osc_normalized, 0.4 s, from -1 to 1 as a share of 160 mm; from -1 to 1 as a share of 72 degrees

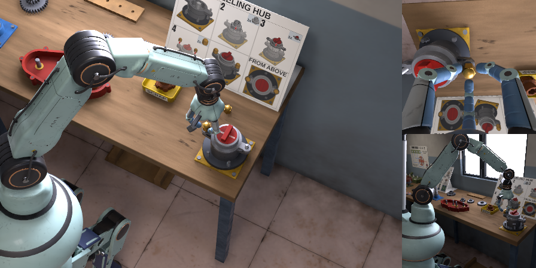R 388 -301 118, -1 0 -100, 45 89 0, 30, tips 0 -22 146, 20 11 146, -20 12 147. Base. Camera -426 -791 1834, 40 25 -88, 54 -84 1

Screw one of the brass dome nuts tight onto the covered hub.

[0.000, -0.001, -0.010, 0.004, 0.001, 0.673, 0.58, 0.000, 0.000, 0.000, 0.000, 0.000, 0.000, 0.000, 0.000, 0.000, 0.000, 0.000, 0.000]
